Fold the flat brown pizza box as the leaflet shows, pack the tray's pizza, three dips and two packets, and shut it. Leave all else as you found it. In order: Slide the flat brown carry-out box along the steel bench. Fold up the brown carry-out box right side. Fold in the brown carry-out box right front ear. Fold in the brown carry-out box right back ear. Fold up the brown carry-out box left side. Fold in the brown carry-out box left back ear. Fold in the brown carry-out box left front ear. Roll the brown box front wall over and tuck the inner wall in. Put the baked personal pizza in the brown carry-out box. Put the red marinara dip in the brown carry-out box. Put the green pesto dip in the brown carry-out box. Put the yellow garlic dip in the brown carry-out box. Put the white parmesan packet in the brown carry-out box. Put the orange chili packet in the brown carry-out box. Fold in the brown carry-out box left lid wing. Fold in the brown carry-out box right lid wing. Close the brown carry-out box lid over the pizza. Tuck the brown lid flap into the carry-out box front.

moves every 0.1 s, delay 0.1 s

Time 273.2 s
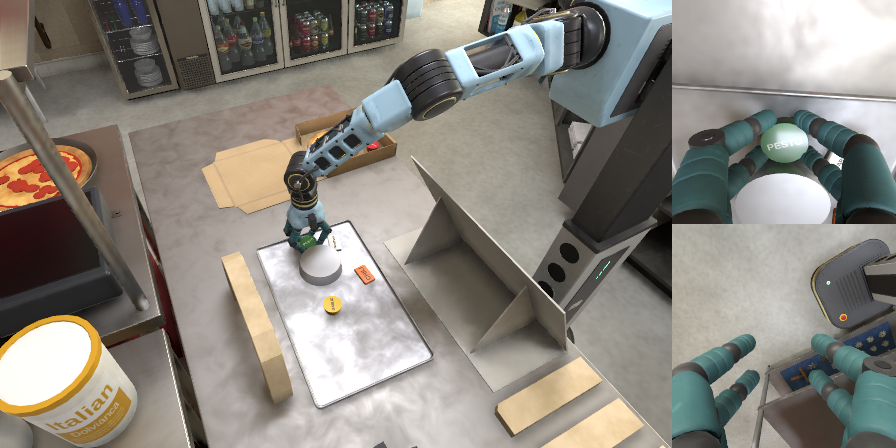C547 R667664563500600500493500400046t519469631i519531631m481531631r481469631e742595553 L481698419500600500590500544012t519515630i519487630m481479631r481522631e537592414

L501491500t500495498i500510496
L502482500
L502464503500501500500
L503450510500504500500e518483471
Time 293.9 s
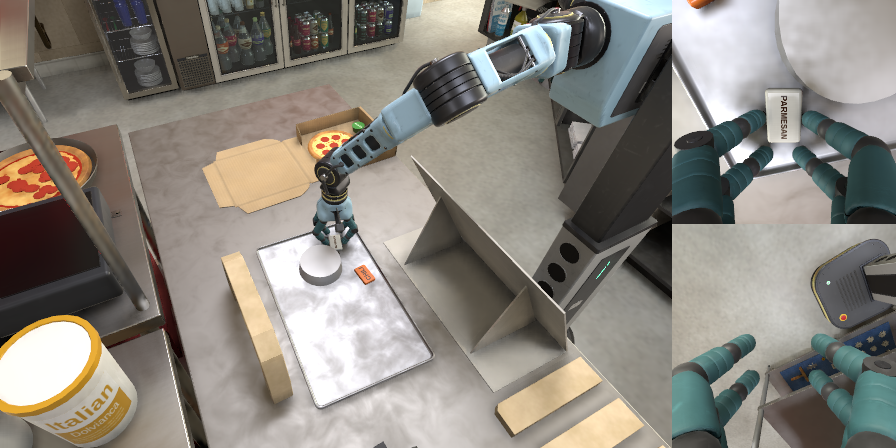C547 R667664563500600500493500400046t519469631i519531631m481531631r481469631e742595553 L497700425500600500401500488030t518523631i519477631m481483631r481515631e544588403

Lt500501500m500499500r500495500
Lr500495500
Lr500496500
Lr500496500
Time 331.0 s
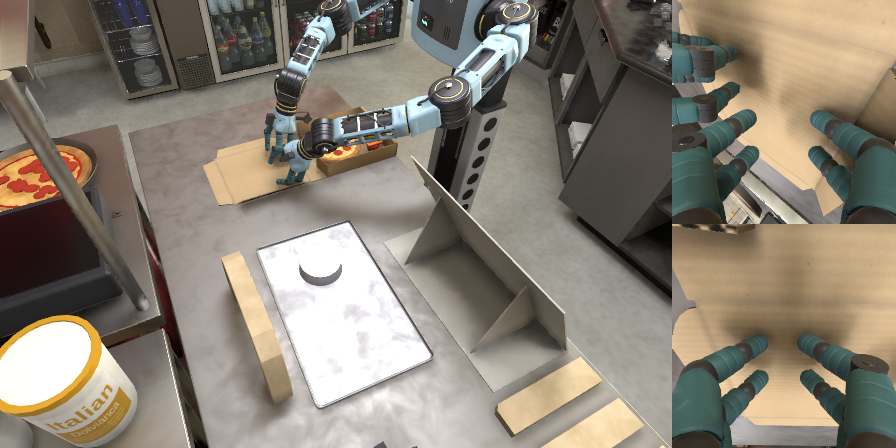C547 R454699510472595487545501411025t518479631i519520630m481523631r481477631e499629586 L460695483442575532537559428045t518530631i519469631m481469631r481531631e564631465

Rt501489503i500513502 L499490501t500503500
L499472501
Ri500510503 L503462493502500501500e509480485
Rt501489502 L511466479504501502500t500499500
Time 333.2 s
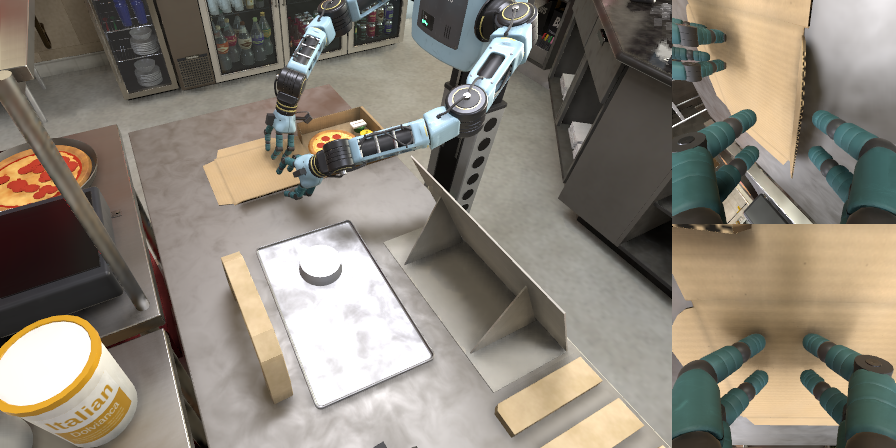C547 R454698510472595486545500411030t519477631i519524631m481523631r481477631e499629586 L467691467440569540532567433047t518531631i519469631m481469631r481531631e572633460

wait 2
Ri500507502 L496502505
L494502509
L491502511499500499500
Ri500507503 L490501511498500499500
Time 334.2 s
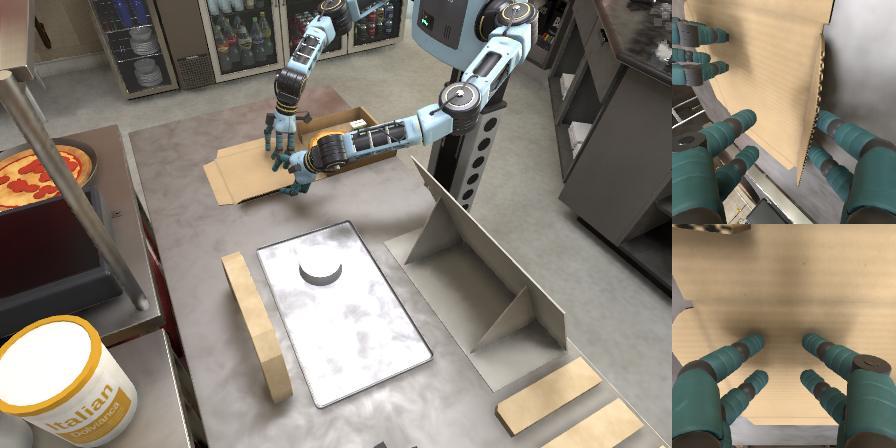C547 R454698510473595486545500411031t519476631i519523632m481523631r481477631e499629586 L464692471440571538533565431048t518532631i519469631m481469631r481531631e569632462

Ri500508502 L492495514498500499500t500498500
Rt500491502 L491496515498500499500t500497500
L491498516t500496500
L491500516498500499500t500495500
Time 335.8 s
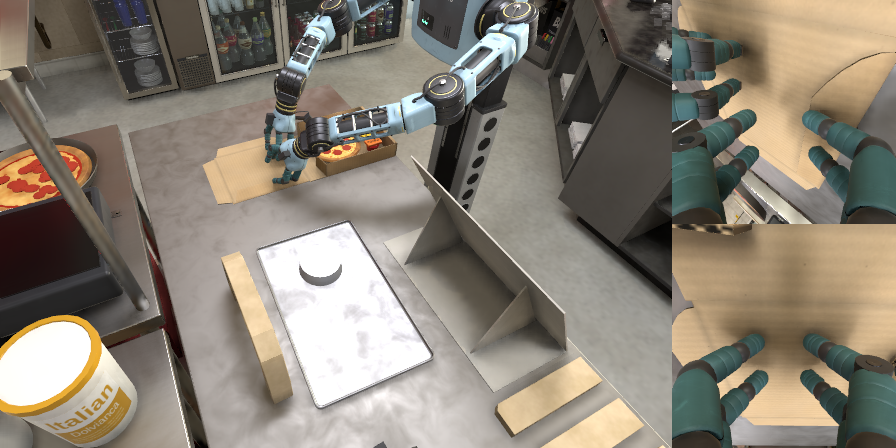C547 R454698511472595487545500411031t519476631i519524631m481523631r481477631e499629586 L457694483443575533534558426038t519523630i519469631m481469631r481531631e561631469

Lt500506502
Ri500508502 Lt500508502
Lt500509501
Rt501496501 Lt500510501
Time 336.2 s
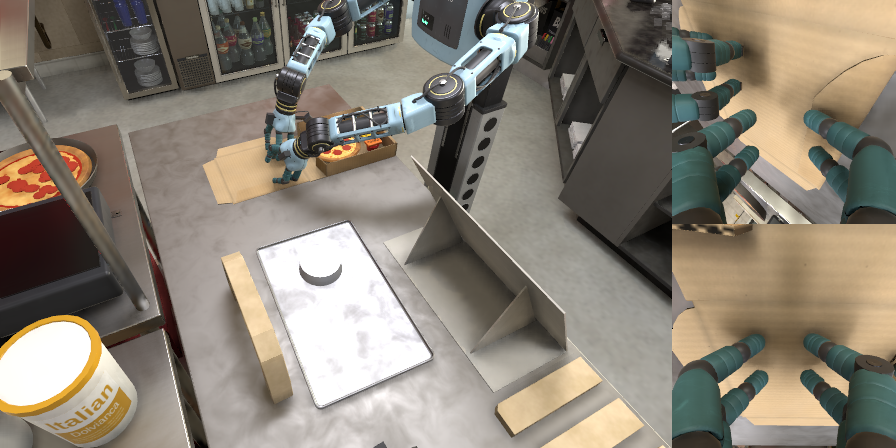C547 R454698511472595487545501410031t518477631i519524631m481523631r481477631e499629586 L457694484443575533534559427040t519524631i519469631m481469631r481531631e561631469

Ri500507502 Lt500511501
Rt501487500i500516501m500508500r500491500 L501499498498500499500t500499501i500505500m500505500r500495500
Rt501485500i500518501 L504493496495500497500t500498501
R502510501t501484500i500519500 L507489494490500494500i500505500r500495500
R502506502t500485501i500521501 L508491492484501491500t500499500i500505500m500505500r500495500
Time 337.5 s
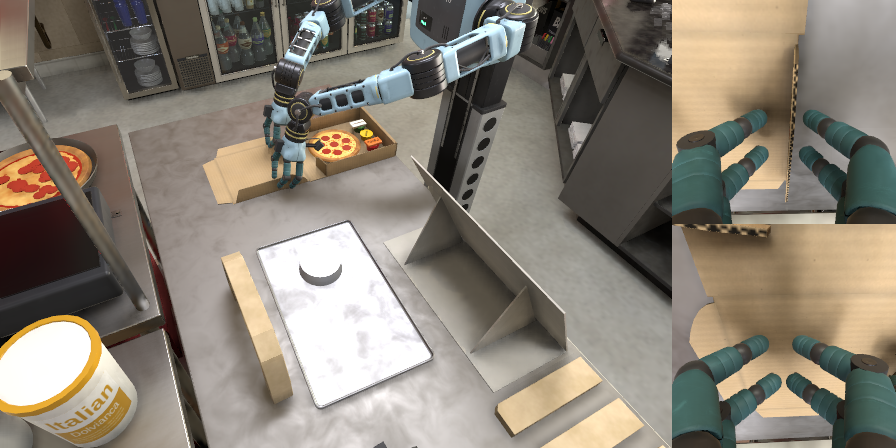C547 R452694515474595481542494410015t519481627i519512626m481508625r481492625e495628595 L462697475471594482542495409031t519524632i519478631m481478631r481522631e550619479

R471489532466501487500 Lt500499500m500499500
R470489533465501487500
R471492531468501488500t500499500
R475498529473502490500
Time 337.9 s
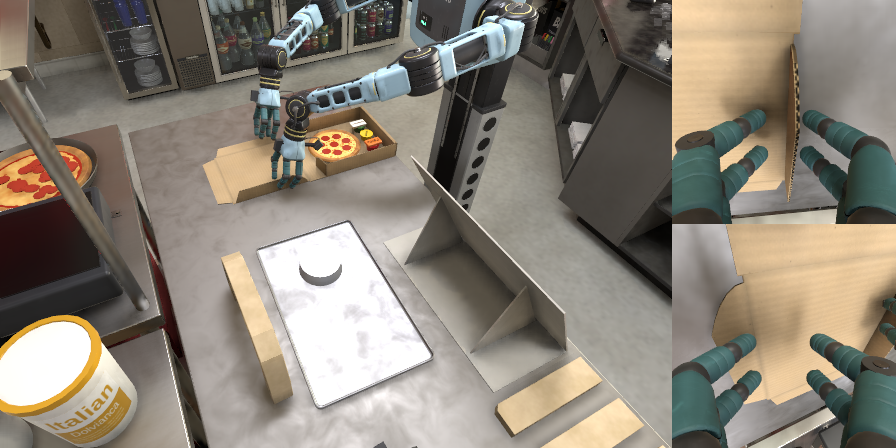C547 R442690525488582445537452420046t519469631i519531631m481530631r481470631e493634620 L462697475473594478542492410030t519523631i519477631m481477631r481523631e550619480

R480507525481502493500
R486516521489501496500
R492517514
R497512508498500500500
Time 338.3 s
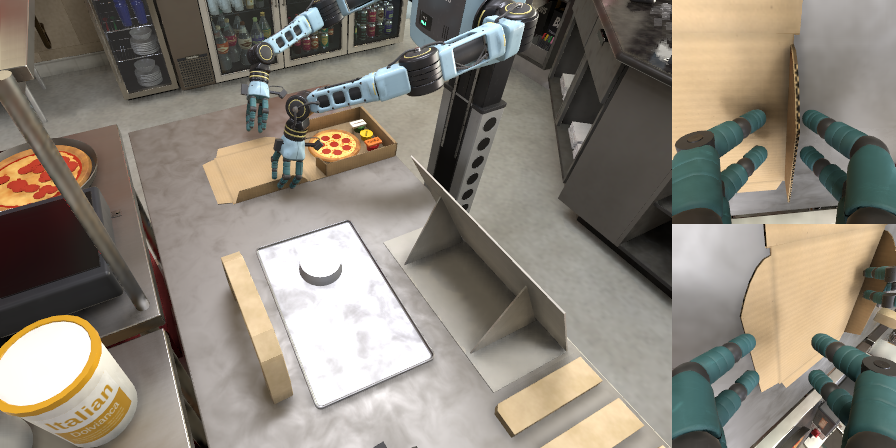C547 R436691532492570429531435431046t519469631i519531631m481531631r481469631e495638624 L462697475473594478542492410030t519523631i519477631m481477631r481523631e550619480

hold
hold
hold
hold
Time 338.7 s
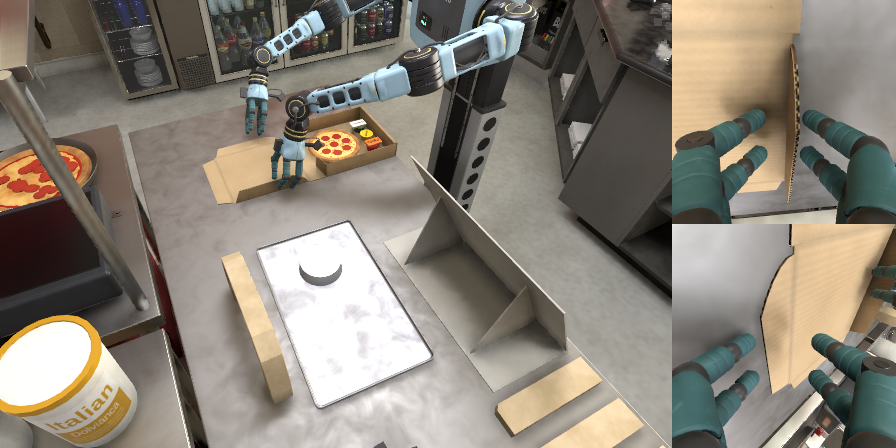C547 R435694534492569428531433432046t519469631i519531631m481531631r481469631e496640623 L462697475473594478542492410030t519523631i519477631m481477631r481523631e550619480

hold
hold
R502499499 L504499500
R503499498 L505499499
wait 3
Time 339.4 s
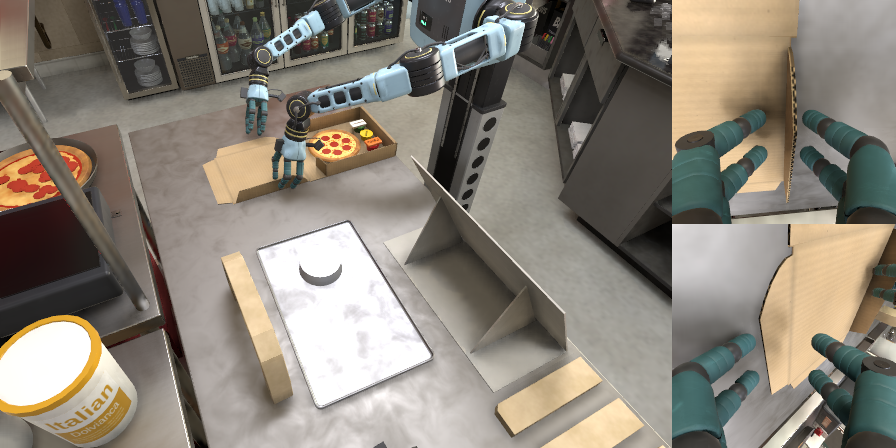C547 R435694534492569428531433432046t519469631i519531631m481531631r481469631e496640623 L463697475473594478542492410030t519523631i519477631m481477631r481523631e550619479

hold
Lt500494500i500505500m500504500r500495500
hold
Lt500494500m500504500
Lt500494500i500505500m500504500r500495500
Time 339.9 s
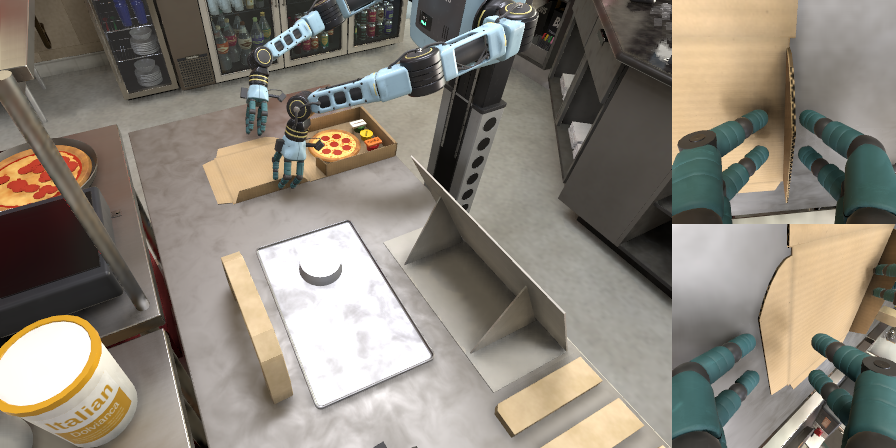C547 R435694534492569428531433432046t519469631i519531631m481531631r481469631e496640623 L463697475473594478542492410022t519518631i519481631m481480631r481519631e550619479

Lt500494500i500505500m500504500r500496500
Lt500494499m500504500r500496500
Lt500494499i500505500m500504500r500496500
Lt500499500i500505500m500504500r500496500
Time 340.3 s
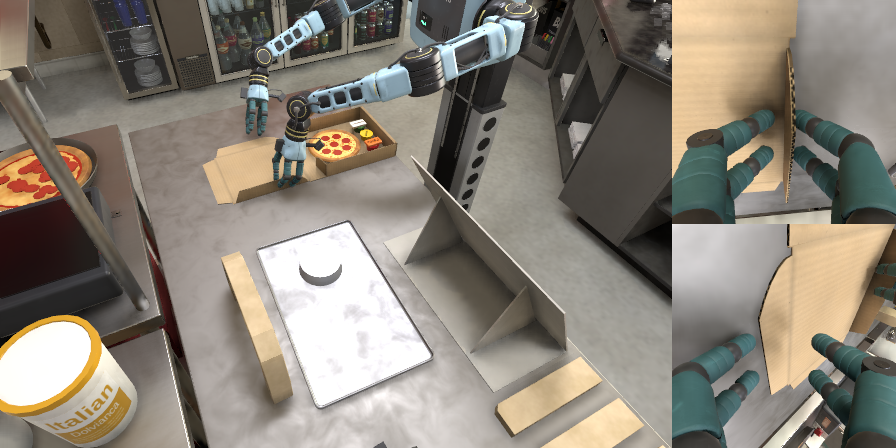C547 R435694534492569428531433432046t519469631i519531631m481531631r481469631e496640623 L463697475473594478542492410012t519512631i519485631m481483631r481516631e550619479

Lm500504500r500496500
Li500505500m500504500r500496500
Li500505500m500504500r500495500
Li500505500m500504500r500501500
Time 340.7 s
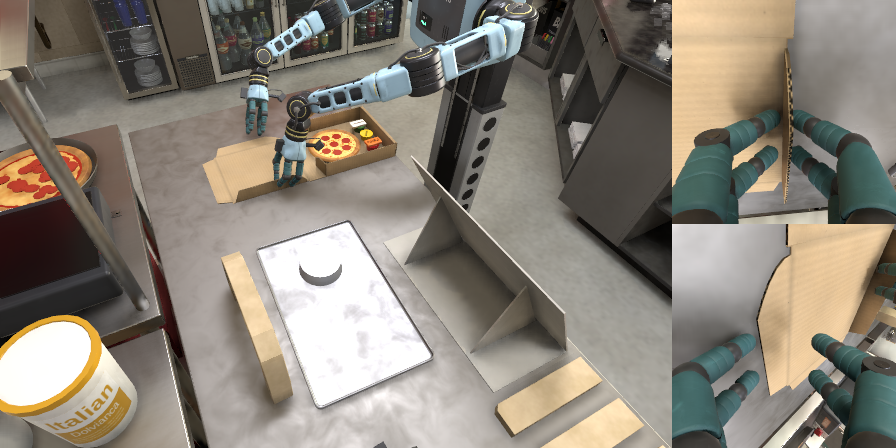C547 R435694534492569428531433432046t519469631i519531631m481531631r481469631e496640623 L463697475473594478542492410006t519511631i519490631m481488631r481512631e550619479

Li500505500m500499500r500501500
Lt500489496i500514493m500514494r500484493
L503496500498500503500t500478487i500530479m500530480r500467479
L506489501495500508500t500469478i500540462m500541465r500456463
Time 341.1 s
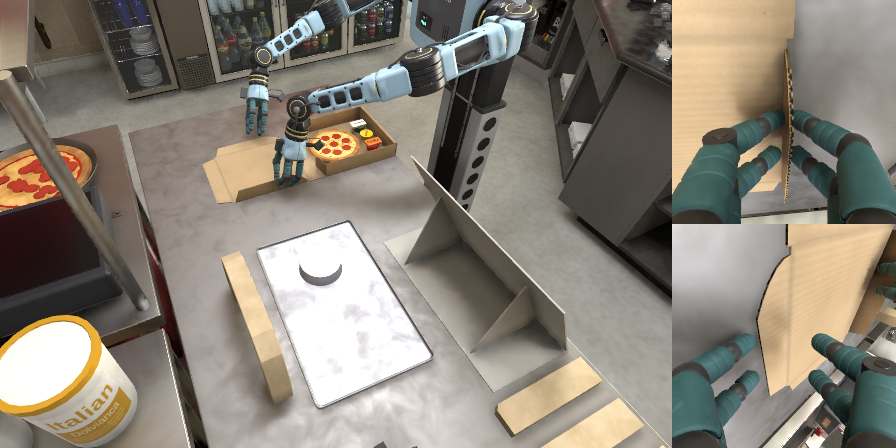C547 R435694534492569428531433432046t519469631i519531631m481531631r481469631e496640623 L463697475473594478542492410000t519510631i519494631m481491630r481511631e550619479

R502498500 L509482503492500514500t500472480i500540462m500536468r500459465
L511478504491501518500e515472474
R503498498 L511479505492501518500m500535469
R506499492 L508485504i500539463
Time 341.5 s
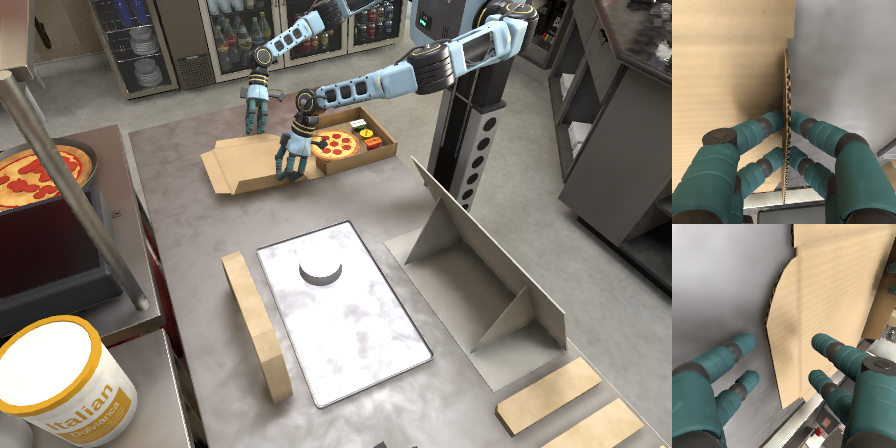C547 R435694534492569428531433432046t519469631i519531631m481531631r481469631e496640623 L464692475458586470544491411000t519507629i519495630m481496628r481508630e555610470

R510499485 L505493503
R512499481500501500500
R511499481 L501501500501500499500
R509499487 L499504499502500494500
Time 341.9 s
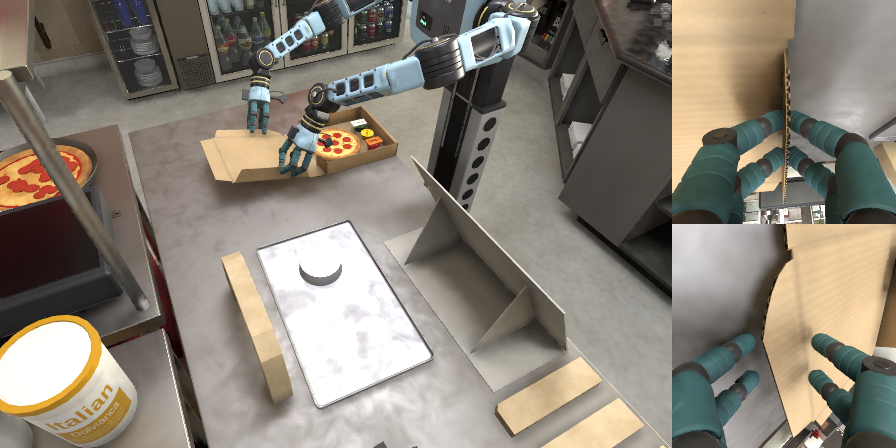C547 R438694529492569428531433432046t519469631i519531631m481531631r481469631e496640621 L465689476452582468544491411000t519507629i519495630m481496628r481508630e556609469

R505499494 L497507498504501492500
hold
hold
hold
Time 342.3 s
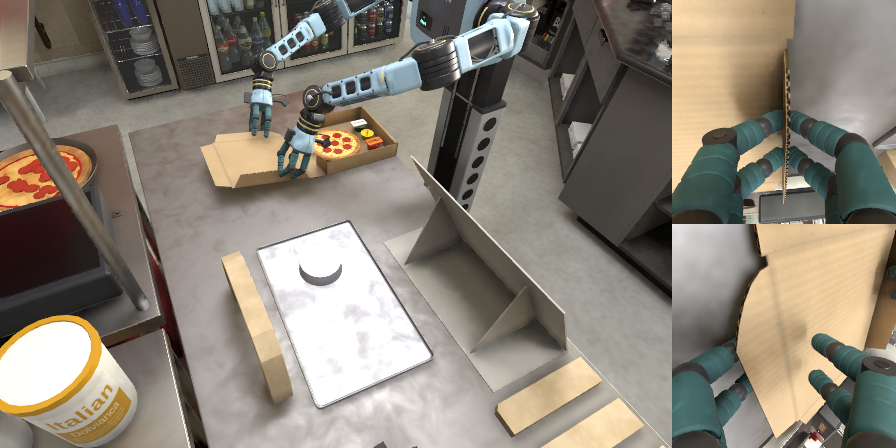C547 R439694526492569428531433432047t519468631i519531631m481531631r481469631e496640620 L465691475457586471543491410000t519507629i519495630m481496628r481508630e555611471

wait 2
L501500500500500500500t500483490i500527481m500524484r500472482
Rt499501500 Lt500497499i500505498m500504498r500495498
Lt500502500i500498500m500498500r500502500
Lt500504500i500496500m500496500r500504500
Lt500508500i500489500m500492500r500508500
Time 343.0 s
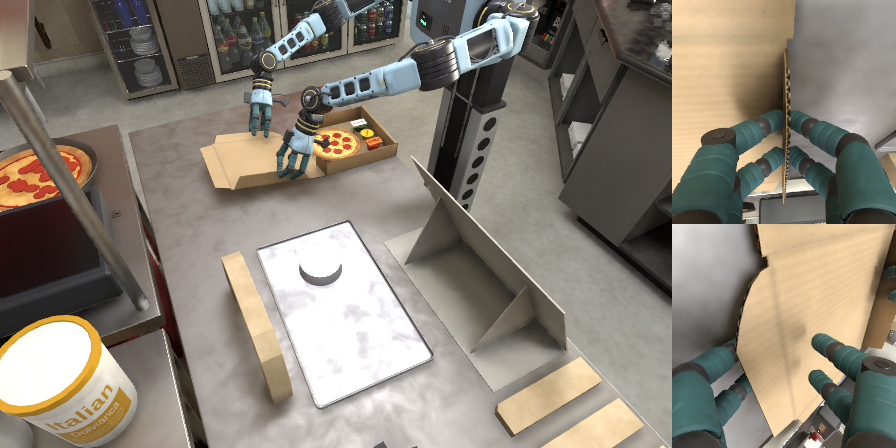C547 R439694526492569428531433432047t518468631i519531631m481531631r481469631e496640620 L464692475458586472543492410000t519509630i519493631m481494629r481509631e554611471

Lt500515501i500482500m500483502r500514500
Rt501502499 Lt500512501i500486500m500486502
Lt500507501r500508500
Li500497500r500503500
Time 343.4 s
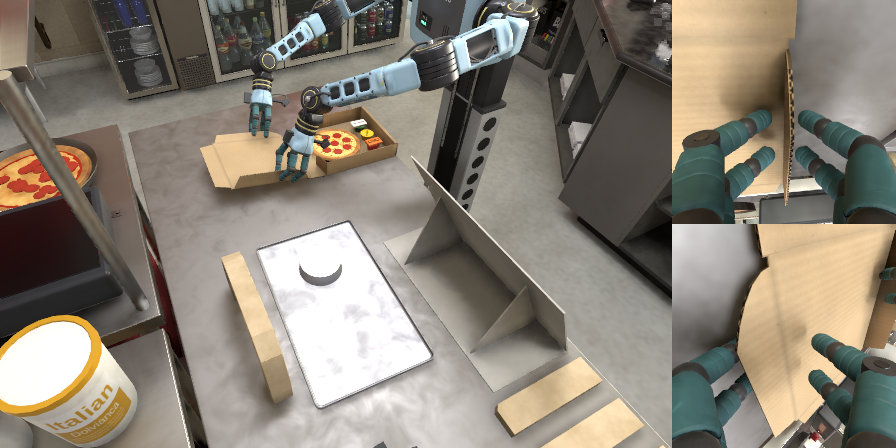C547 R439694526492569428531433432046t518468631i519531631m481531631r481469631e496640620 L464692475458586472543491410026t519522631i519480631m481482630r481521631e554611471

hold
Rt500501500 L502492501
L503472502
L503460509502500498500
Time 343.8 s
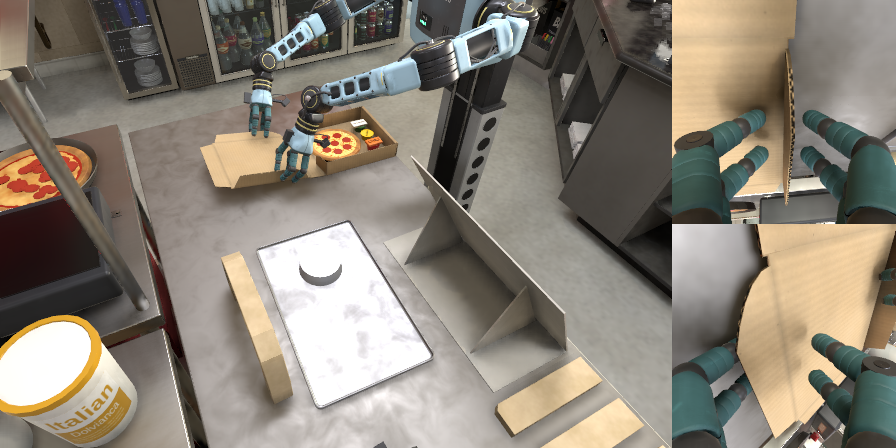C547 R439695526492569428531433432046t519469631i519531631m481531631r481469631e496641620 L464691475458586472543491410030t519523631i519477631m481478631r481523631e554611471

L501466524507500493500
L499484538512500489500
Rt500501501 L498505544514500488500e481511525
L498522538512500490500e483518526
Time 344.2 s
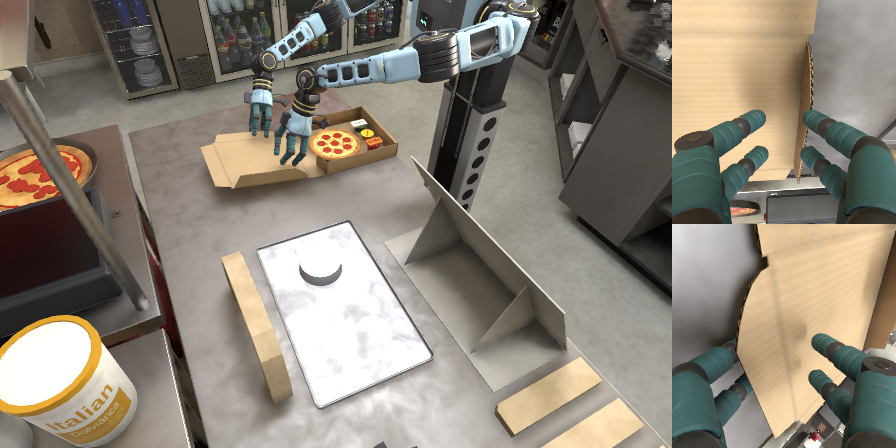C547 R439694526492569428531433432046t519469631i519531631m481531631r481469631e496641620 L464682485467592481543496410030t519523631i519477631m481478631r481523631e553607474

L500538525508501494500
L501547512504501497500
L502546504
R502497499 L502536501
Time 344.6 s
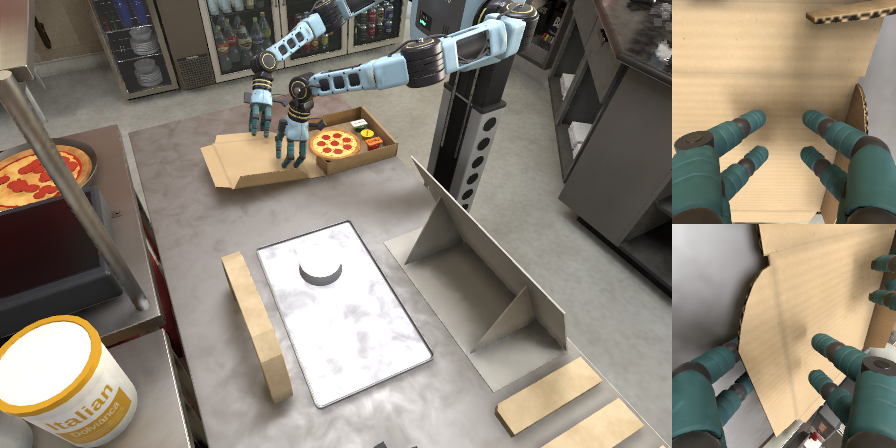C547 R439694526492569428531433432046t519469632i519531631m481531631r481469631e496641620 L464696492472595487542500409030t519523631i519477631m481478631r481523631e549616480

R502495498501500501500t499501499 L503521500
R502491496502500502500r500503500
R502489493503500502500 Li500497502
R502488491504500502500r500507499e494489495 Lt500497499i500503500m500505499r500494499
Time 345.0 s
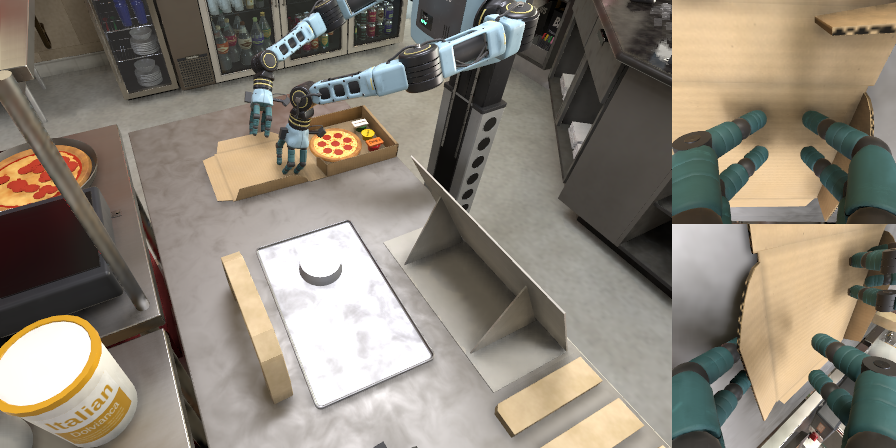C547 R439694526491570429531434432048t518467631i519531631m481531631r481463632e496640620 L464698492472595488542500409029t518523631i519478629m481478631r481523631e549618481

R504489489r500509499 Lt500493498i500510498m500512497r500488497
R505489487503500502500t500505499r500510499 Lt500489497i500515497m500517495r500483495
R507491485r500512499 L503511499i500514497
R508492484502500501500t501508499r500513498 Lt501493499i500510499m500504498r500495498
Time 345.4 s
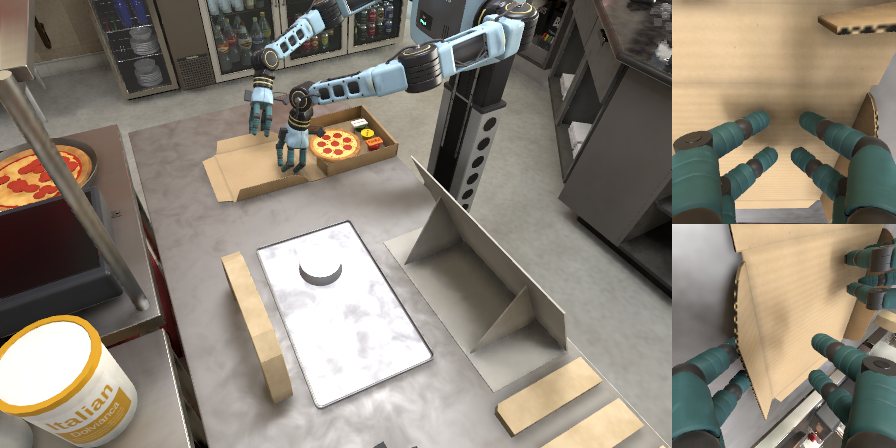C547 R440691523490572431532437429051t518464631i519531631m481531631r481463632e495638619 L464698492472595488542501409020t518518629i519483628m481489628r481512628e549618481

R509495484502500501500t501509499r500513498 Lt501500501i500503501m500496501r500503501
R509497484502500501500t501511499r500513498 Lt501503502i500496503m500492503r500507503
R509499484502500501500r500512498 Lt501504503i500494503m500491503r500508503
R509500485t500513499 Lt500505503i500492504m500492503r500508503
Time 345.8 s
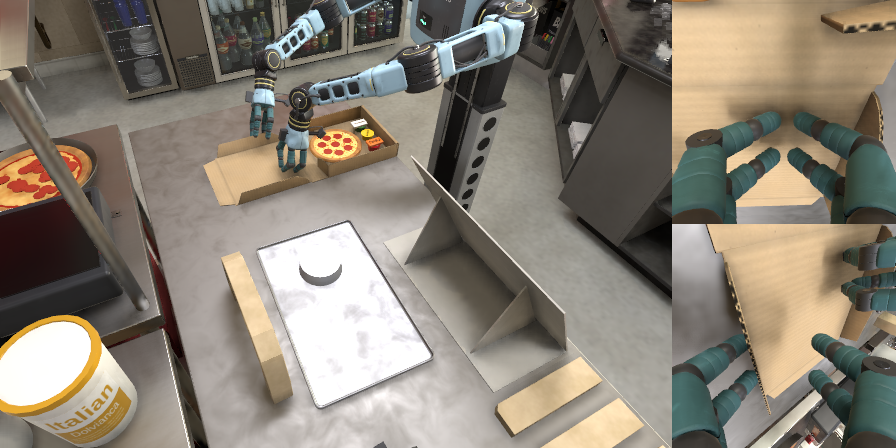C547 R441690520489573433533439428051t519463631i519531631m481531631r481469631e494637616 L464699492473595487542499409010t518515628i519490627m481488628r481512628e549619482

R509503487501500500500t500514499 Li500491504m500494502
R509505488501500500500t500515498 Lt500504502m500496501r500505501
R508507489501500500500t501516498r500501500 Li500492503m500497501
R507510489501500500500t501516498r500494501 Lt501504502
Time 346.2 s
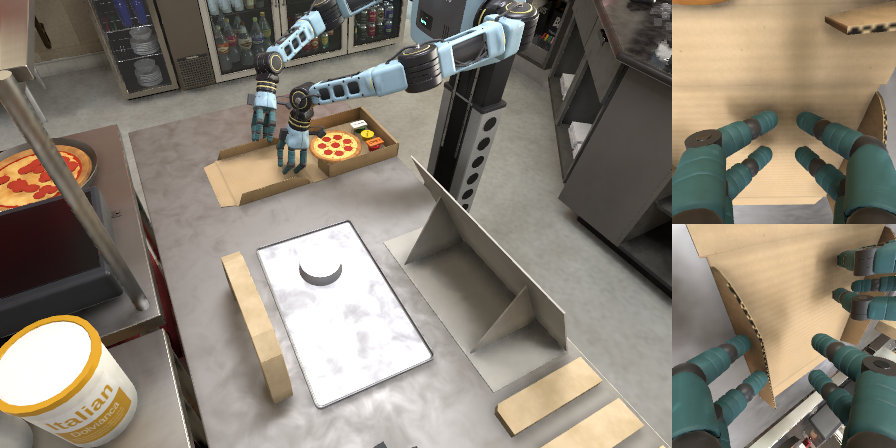C547 R443691517488575435534441427049t518466631i519531631m481531631r481477630e494637613 L464699492473595486542499409017t518520629i519487628m481481630r481519630e549619482

R507512490t501515498r500492501 Li500492502m500498500r500502500
R507513490r500493501
R506512492
Rt502510499 Li500496501r500499500
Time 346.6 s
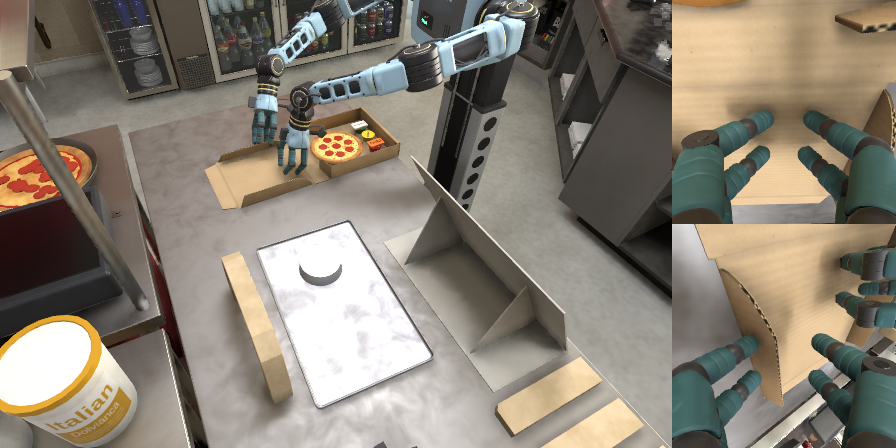C547 R443693516487576436535443426042t518473630i519531631m481531631r481470631e495637611 L465699492473595486542498409025t518524630i519483629m481479630r481521630e549619482

Rt502507500 Lt500495499i500500501m500504499r500495499
Lt500493499i500503499m500508498r500492498
Rt502504501 Li500504499
Rt502503501 Li500503500m500505499r500496499
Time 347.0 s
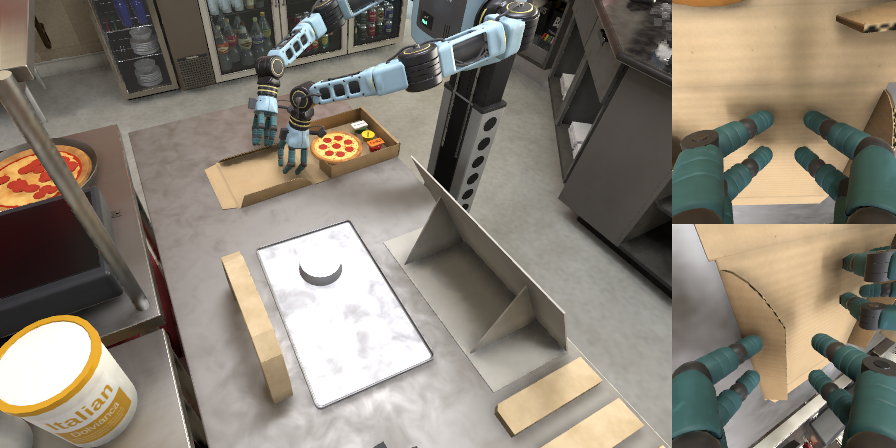C547 R443694515488576436535443426040t518474630i519531631m481531631r481469631e495637610 L465699492473595486542498409023t518523630i519484629m481485629r481515629e549619482

Rt502502501 Lt500495500i500500501m500499500r500501500
Rt503501501 Lt500497500i500497501m500497501r500503501
Rt503500501 Li500496501m500495501r500505501
Rt502499501 Lt500498501i500495502
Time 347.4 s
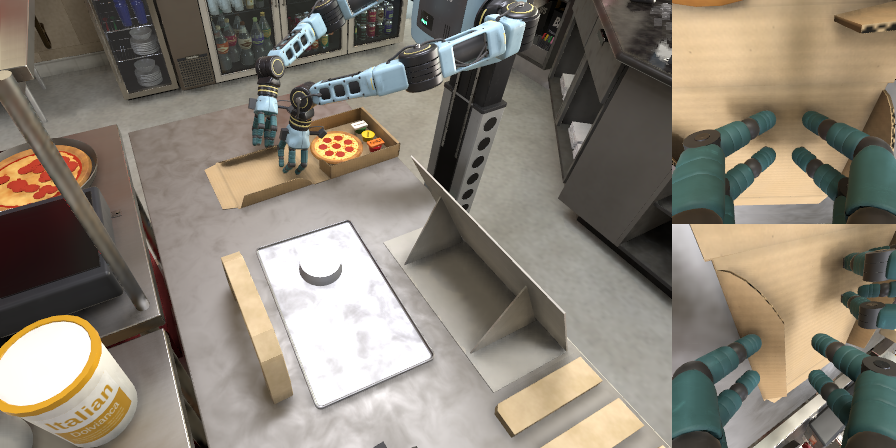C547 R443694515488576436535443426041t519473631i519531631m481531631r481469631e495637610 L465699492473595486542498409021t518523630i519485629m481484629r481516629e549619482

Li500494502m500496501r500504501
Rt502498500
Rt502496500i500502500m500502500r500498500
R502503499499500498500t502495500 Lt501499501
R499498503498499498500t502495501m500502500
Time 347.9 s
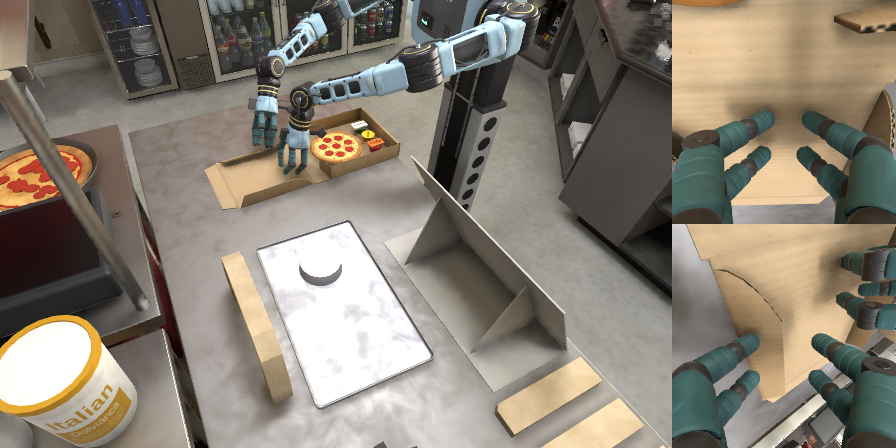C547 R444693515488575435535442426044t519471630i519532631m481531631r481469631e495637610 L465699492473595486542498409022t518523630i519485629m481480630r481520630e549619482

R496495508497498497500t502494501 Li500494502m500499501r500501501
R493495512496498497500t501495501
R491497515495499497500t501497501 Lt500500501m500499500r500501500
R490499516495499497500 Lm500499500r500501500
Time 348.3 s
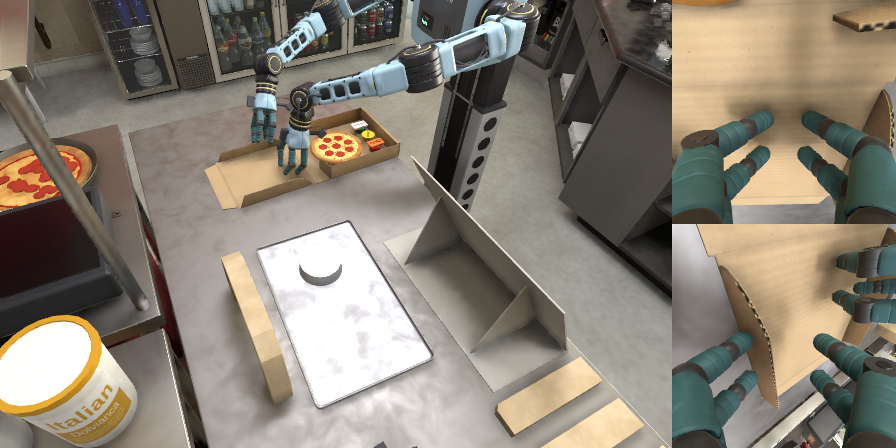C547 R443692517490574434535440428050t521466631i519533631m481532631r481468631e495637612 L465699491473595486542499409023t518522630i519484629m481479631r481521631e549619482

R492500513496500498500t498501500 L499502501
Rt498502499 L499495501
R499501504 L503492495501498502500
L509492487500497502500
